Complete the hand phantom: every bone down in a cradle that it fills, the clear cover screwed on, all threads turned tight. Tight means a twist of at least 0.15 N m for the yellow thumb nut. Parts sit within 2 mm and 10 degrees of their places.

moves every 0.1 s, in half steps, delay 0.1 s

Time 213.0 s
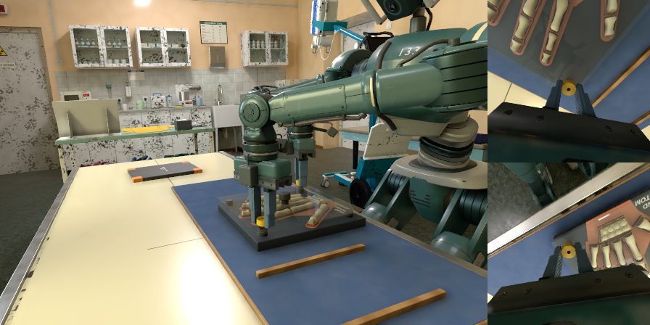C513 R539562462500600499503499400025e515507534 L509564396500600500560500420025e575498363

R498500501501610502500e500512500 L501500502499610498500
R498500501501590502500 L501500502500590500500
R498500501501564502500 L502500499500564500500
R498500501500534500500 L502500499500534500500
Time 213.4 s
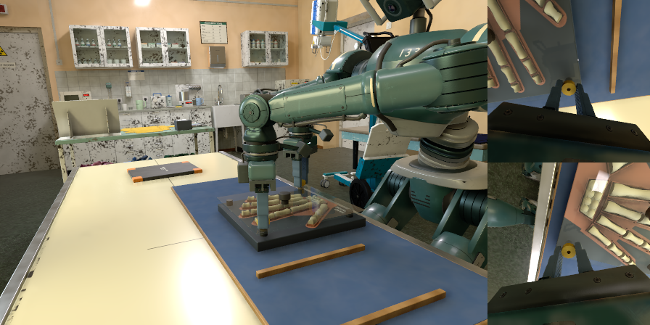C513 R539563462500600500435500424025e516510534 L509564396500600500492500400025e575498363

hold
L500500500499502498500
hold
hold
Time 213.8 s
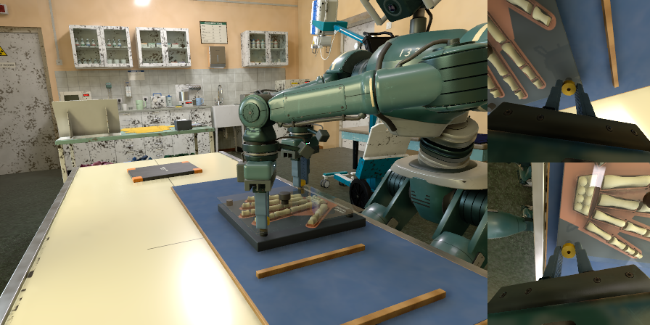C513 R539563462500600499428500431025e516510534 L509564396500600500481500402025e575498363

R498500501501476502510 L502500499500476500510
R498500501501448502509 L502500499500448500509
R500500500500418500500 L500500500500420500500e500494500
R500500500500398500500 L500500500500398500500
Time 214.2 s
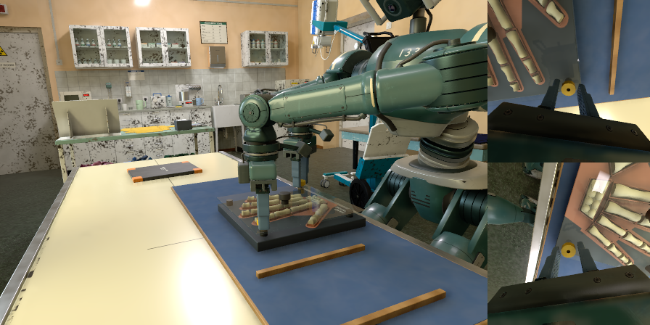C513 R539563462499600500448500414034e516510534 L509564396500600500508500400034e575498363

R500500500500390500500e496480498 L500498500500388500500
R500500500500388500500 L501500502500388500500
R500500500500388500500 L501500502500388500500
R500500500502386499500 L500500500500388500500
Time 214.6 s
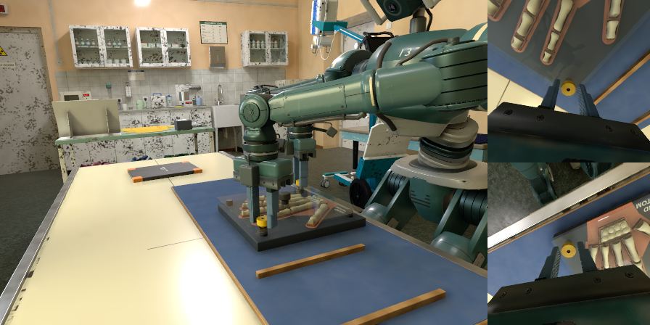C513 R539563462499600499529499404034e515506534 L509564396500600500579500439034e575498363

R500500500500386500500e498482497 L500500500500388500500
R502500499500388500500 L500500500500386500500
R500500500500388500500 L500500500500388500500
R500500500500388500500 L500500500500388500500
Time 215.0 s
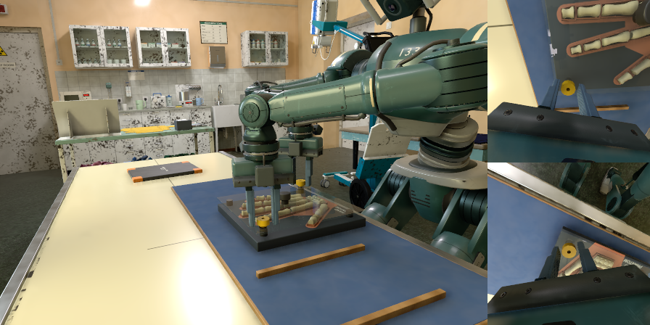C513 R539563462500600499595500469034e514502533 L509564396501600500596499530034e575498363

R500500500500388500500 L498500501500388500500
R500500500500388500500e498484497 L498500501500386500500
R500500500500388500500 L500500500500386500500e502498499
R500500500500386500500 L500500500500388500500
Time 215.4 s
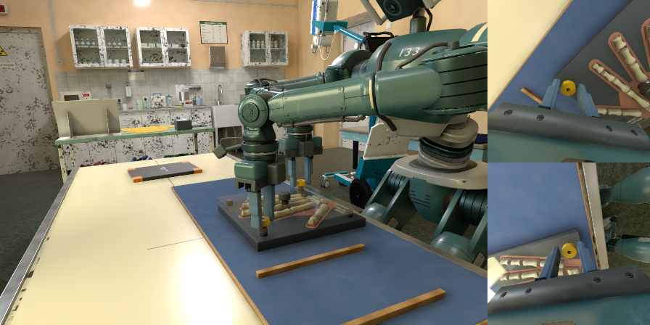C513 R539563462500600499591500541034e514500533 L509564396501600501549499587034e575499363

R500500500500386500500 L500500500500388500500
R500500500500388500500 L500502500500388500500
R500500500500388500500 L500500500500388500500
R500500500500388500500 L500500500500388500500
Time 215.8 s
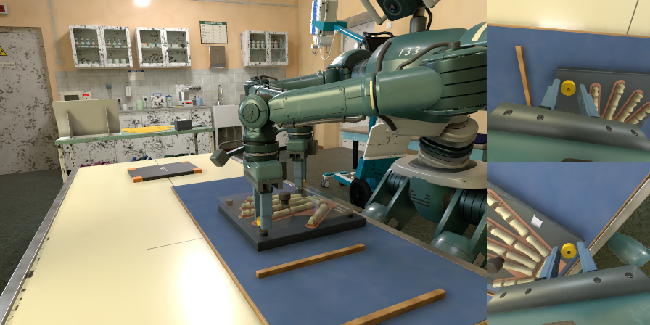C513 R539563462500600500518500598034e514498532 L509564396500600501458499591034e575499363

R500500500500388500500e496482498 L500500500500388500500e502496499
R500500500500388500500 L500500500500386500500
R500498500498386501500 L499498498500386500500
R500500500500386500500 L500500500500388500500
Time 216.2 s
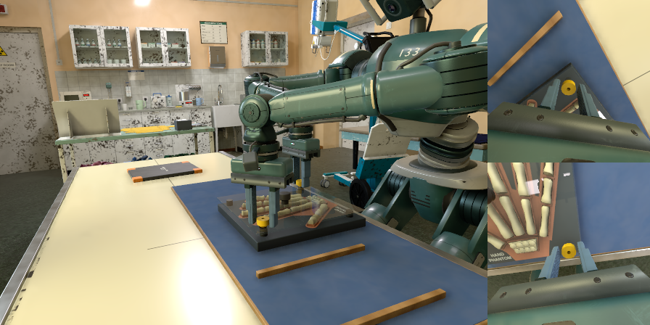C513 R539563462500600500447500585034e513495532 L509564396500600501407500537034e575499363

R500500500500388500500 L500500500500388500500
R500500500500392500500e499486498 L500500500500392500500
R500500500500412500500 L500500500500410500500
R500500500500440500487 L500500500500440500486
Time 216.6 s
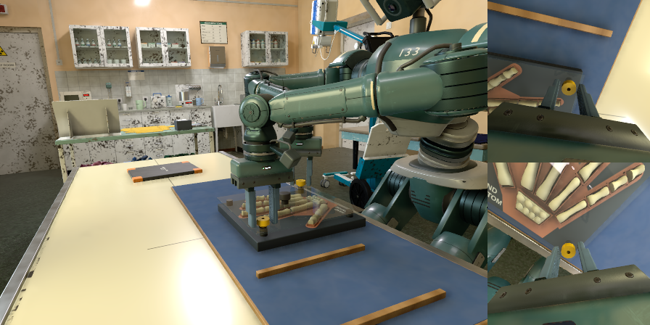C513 R539563462500600500402500518034e513493531 L509564396500600500409500458034e575500363

R500500500500488500500 L500500500500490500500
R500500500500538500500 L500500500500538500500
R500500500500578500500 L500500500502576499500
R500500500500602500500 L500500500500600500500
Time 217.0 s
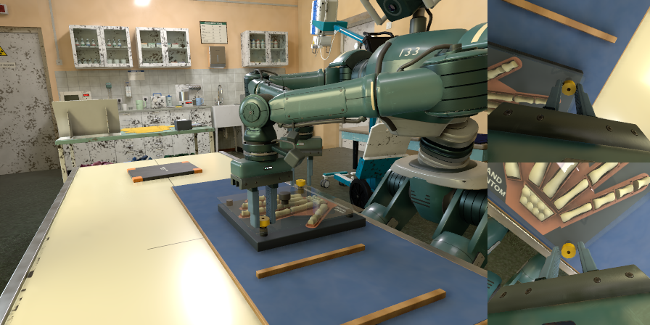C513 R539563462500600500403500523030e513493531 L509564396500600500408500462025e575500363

R500500500500610500500e500504503 L500500500500612500500
R500500500500612500500 L500500500500614500500e500494500
R500500500500612500500 L500500500500612500500
R500500500500612500496 L500500500500612500500
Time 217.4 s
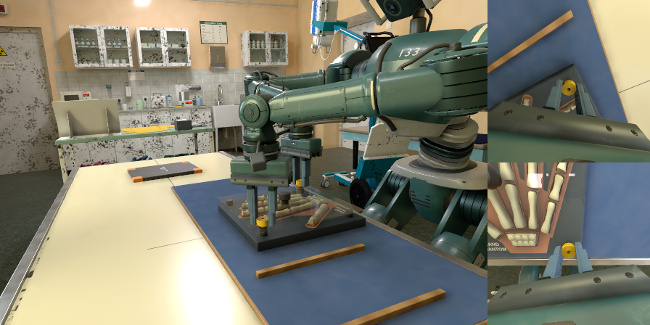C513 R539563462500600500461500592025e513495532 L509564396500600501415500552025e575499363

R500500500500614500500 L500500500500614500500
R500500500500614500500 L500500500500614500500
R500500500500612500500 L500500500500612500500
R500500500500612500500 L501500502500612500500
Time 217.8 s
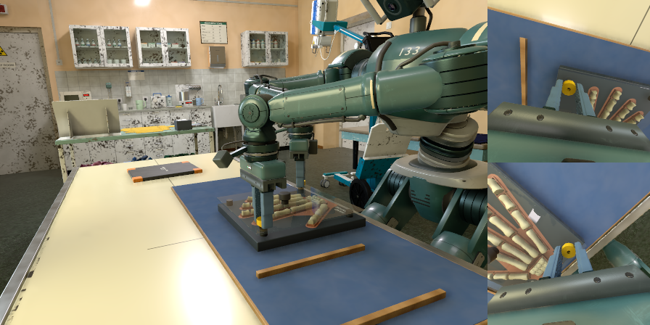C513 R539563462500600500534500594025e514497532 L509564396501600501473499596025e575499363

R500500500500612500500e501510502 L501500502500612500500
R500500500500612500500 L501500502500614500500
R499500498500614500500 L501500502500614500500
R499500498500614500500e500506503 L501500502500612500500
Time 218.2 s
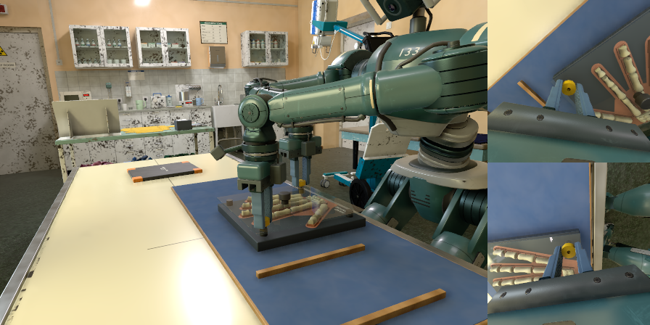C513 R539563462500600500593500537025e514500533 L509564396501600501555499584025e575499363

R499500498500614500500 L501500502500612500500
R499500498500612500500 L501500502500614500500
R499500498500612500500 L501500502500614500500
R497500500500612500500 L501500502500614500500e502494499
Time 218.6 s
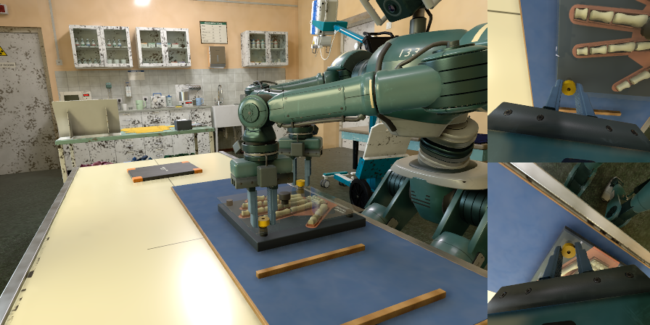C513 R539563462500600500589500454025e514502533 L509564396501600500599499514025e575499363

R497500500500614500500 L501500502500614500500
R497500500500614500500 L501500502500612500500
R497500500500614500500e503512500 L501500502500612500500
R498500501500612500500 L501500502500614500500
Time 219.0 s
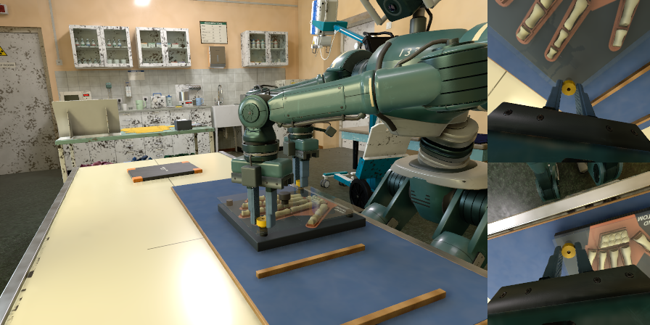C513 R539563462500600500523500403025e515506534 L509564396500600500576500435025e575498363

R498500501501612502500 L501500502500614500500
R498500501501610502500 L501500502500608500500
R498500501500590500500e501506502 L502500499500590500500
R498500501500564500500 L500500500500564500500
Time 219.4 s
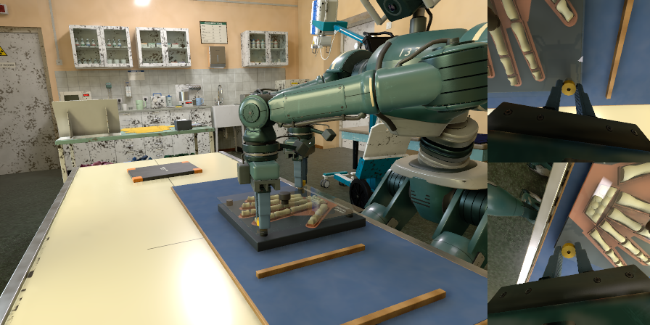C513 R539563462500600500445500417025e516510534 L509564396500600500504500400025e575498363

R498500501501534502500 L500500500500534500500
hold
R498500501500502500500 L502500499500502500500
hold
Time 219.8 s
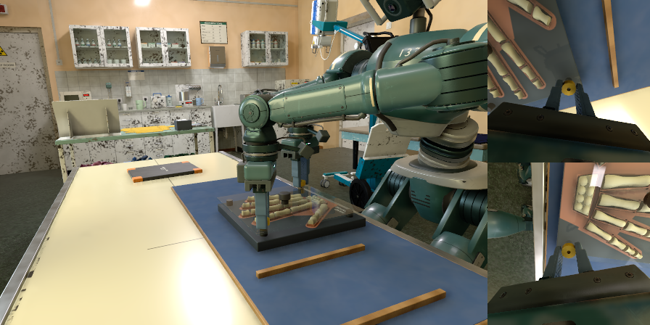C513 R539563462500600500428500431025e516510534 L509564396500600500482500402025e575498363

R500500500
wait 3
R498500501501476502510 L500500500500476500510
R498500501501448502500 L500500500500448500500
R498500501500420500500 L500500500502420499500
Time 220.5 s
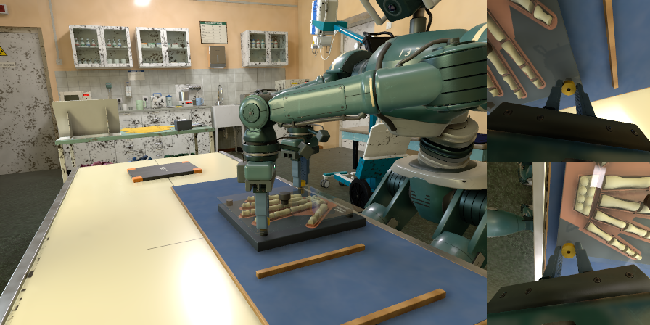C513 R539563462500600500433500426027e516510534 L509564396500600500488500401027e575498363

R500500500500398500500 L501500502502398499500
R500500500500388500500e496480498 L501500502500390500500
R502500499500386500500 L500500500500388500500
R500500500500388500500 L500500500500388500500
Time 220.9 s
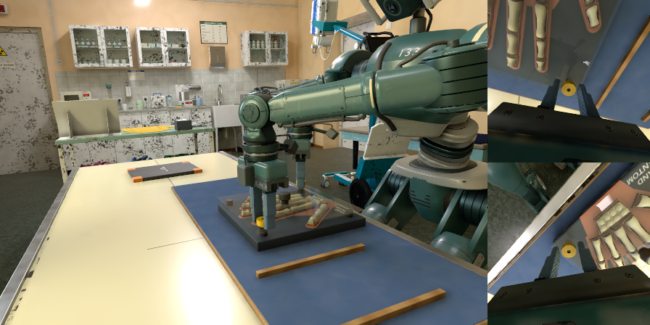C513 R539563462499600500497499400035e515507534 L509564396500600500556500417035e575498363

R500500500500388500500 L500500500500388500500
R500500500500388500500 L500500500500386500500
R500500500502388499500e496480495 L500500500500386500500
R500500500502388499500 L500500500500388500500
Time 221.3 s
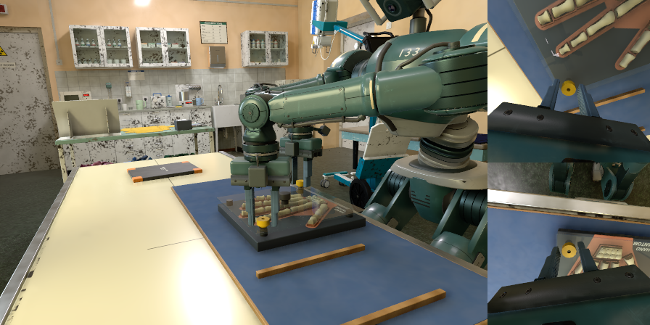C513 R539563462500600499574500432035e515504534 L509564396500600500599500488035e575499363

R500500500500388500500 L500500500500388500500
R500500500500388500500 L500500500500388500500
R500500500500386500500 L500500500500388500500e502498499
R502500499500386500500 L500500500500386500500
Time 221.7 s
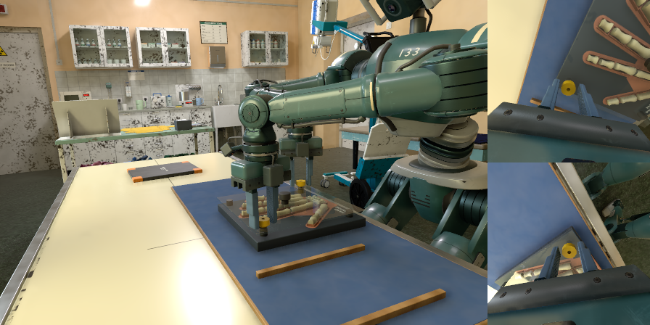C513 R539563462500600500598500521035e514501533 L509564396501600501567499574035e575500363

R502500499500388500500e498486497 L498498501500386500500
R500500500500388500500 L498500501500388500500
R498500501500388500500 L500500500500388500500
R500500500500388500500 L500500500500388500500
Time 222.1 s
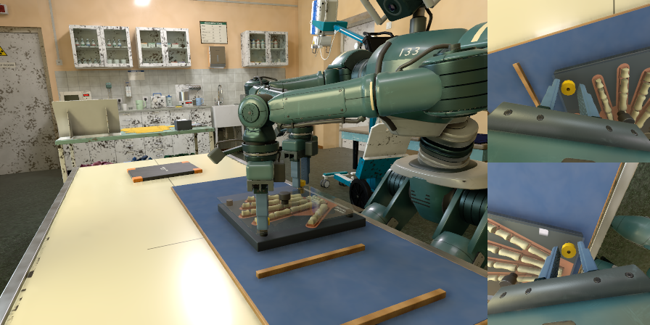C513 R539563462500600500557500582035e514498532 L509564396500600501499499600035e575500363

R500498500500386500500e498482497 L500500500500388500500
R500500500500386500500 L500502500500388500500e502500499
R500500500500388500500 L502500499500386500500
R500500500500388500500 L500498500500386500500
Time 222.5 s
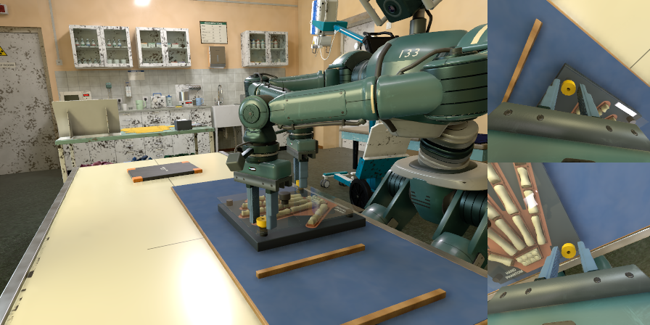C513 R539563462500600500475500597035e513495532 L509565396500600501424499565035e575501363

R500500500500388500500 L500502500499388498500
R500500500500388500500 L500500500500388500500
R500500500500390500500 L500500500500392500500
R500500500500410500500 L500500500500410500500
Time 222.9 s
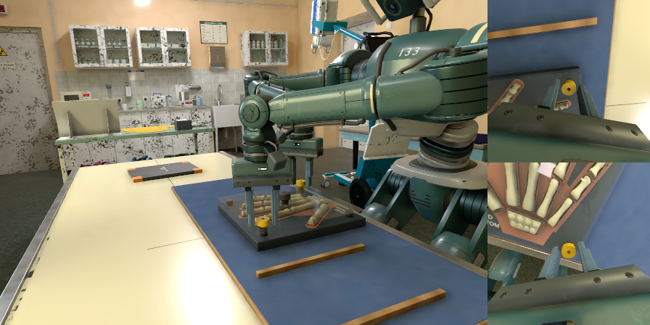C513 R539563462500600500407499536035e513494531 L509564396500600500403500475035e576502363

R500500500499440498486 L500500500500440500486
R500500500499490498500 L500500500500490500500
R500500500500538500500e499494498 L500500500500538500500
R500500500500578500500 L500500500502576499500
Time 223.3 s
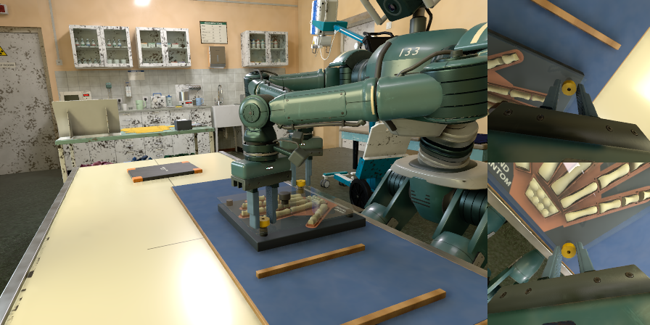C513 R539563462500600500400500504026e513493532 L509564396500600500416500446026e576502363

R500500500500602500500 L500500500502602499500e502492499
R500500500500610500500 L500500500500612500500
R500500500500612500500 L500500500500612500500
R500500500500614500500 L500500500500612500500
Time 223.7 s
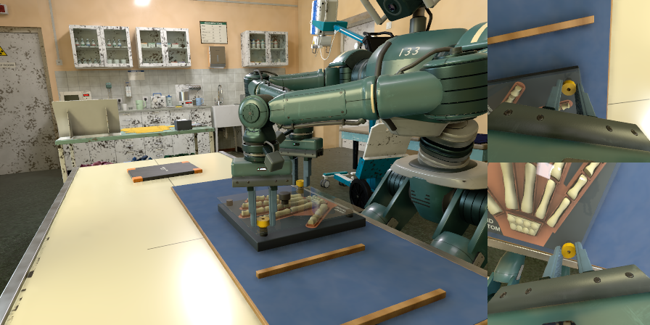C513 R539563462500600500426500567025e513494532 L509564396500600501401500512025e575501363

R500500500500614500500 L500500500500614500500
R500500500500612500500 L500500500500614500500
R500500500500612500500e500504500 L500500500500612500500
R500500500500612500500 L500500500500612500500
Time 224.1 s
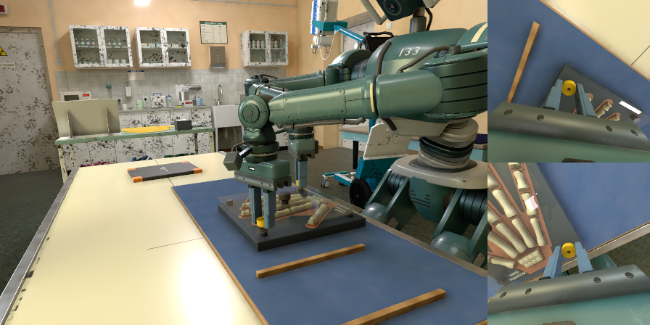C513 R539563462500600500502500600025e514497532 L509564396501600501444500583025e575500363

R500500500500614500500 L501500502500612500500
R500500500500614500500 L501500502500614500500
R500500500500612500500 L501500502500614500500e502490499
R499500498500612500500 L501500502500612500500
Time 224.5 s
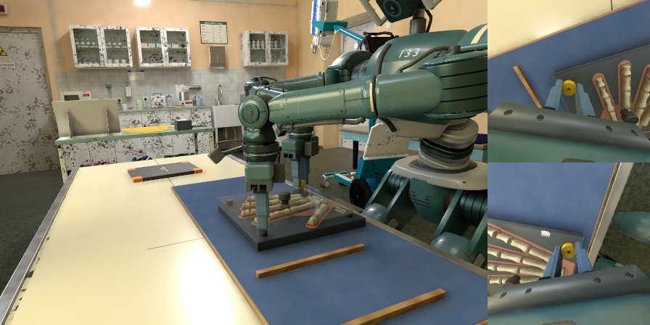C513 R539563462500600500577500564025e514499533 L509564396501600500525500597025e575500363

R499500498500612500500 L501500502500612500500
R497500500500614500500e501510504 L501500502500614500500
R498500501500614500500 L501500502500614500500
R498500501498612501500 L501500502500612500500
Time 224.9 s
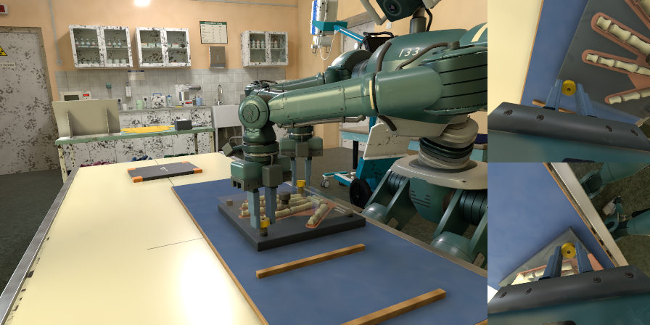C513 R539563462500600500596500473025e514503533 L509565396500600500594500534025e575499363

R498500501498612501500 L501500502500612500500
R498500501500614500500e503512500 L501500502500614500500
R498500501500614500500 L501500502500614500500
R498500501500612500500 L501500502500612500500
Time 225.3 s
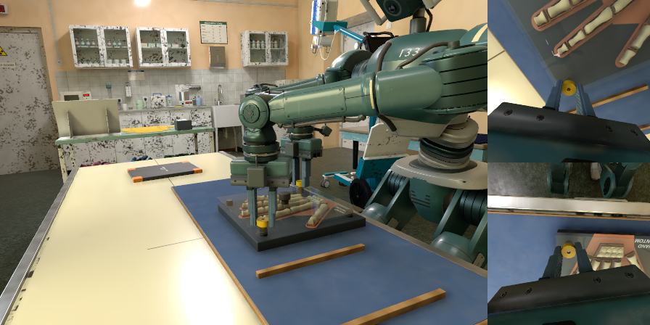C513 R539563462500600500553500415025e515505534 L509565396500600500592500461025e575499363

R498500501500612500500e503512500 L501500502500612500500
R498500501500612500500 L500500500500612500500
R498500501500608500500 L500500500499610498500
R498500501500590500500 L500500500499590498500
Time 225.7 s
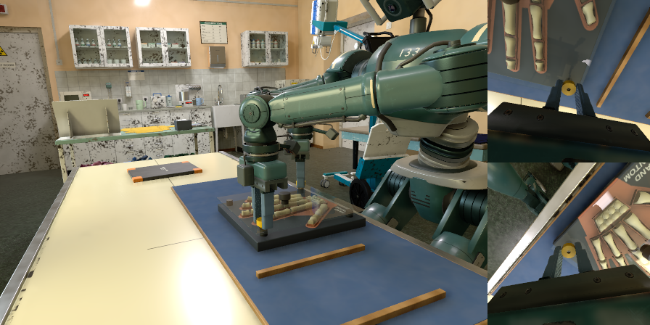C513 R539563462500600500462500408025e516509534 L509565396500600500522500402025e575499363

R498500501500566500500 L500500500500564500500
R498500501501534502500 L500500500500534500500
R498500501501512502500
hold
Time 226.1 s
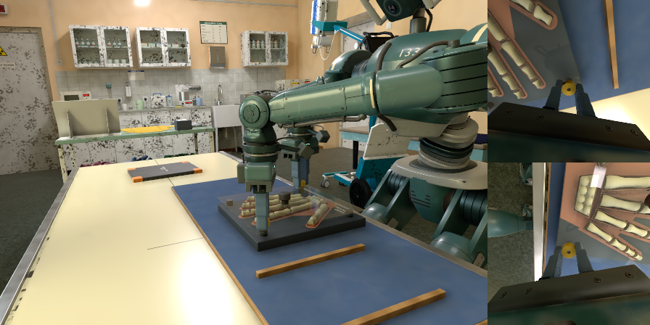C513 R539563462500600500428500431025e516511534 L509565396500600500482500402025e575499363

hold
R498500501500476500510e497486500 L500500500500478500510
R498500501500450500509 L500500500500452500509
R500500500500424500500 L500500500500424500500
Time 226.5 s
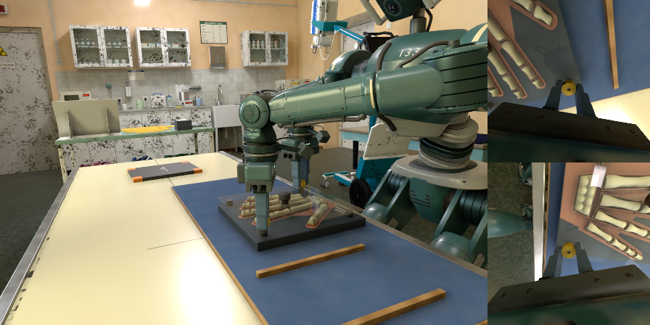C513 R539563462500600500432500426027e516510534 L509565396500600500488500401030e575499363

R500500500500404500500 L502500499500404500500
R500500500500394500500 L503500500500396500500
R500500500500394500500 L501500502500394500500
R500500500500394500500e496480498 L500500500500394500500e498496501
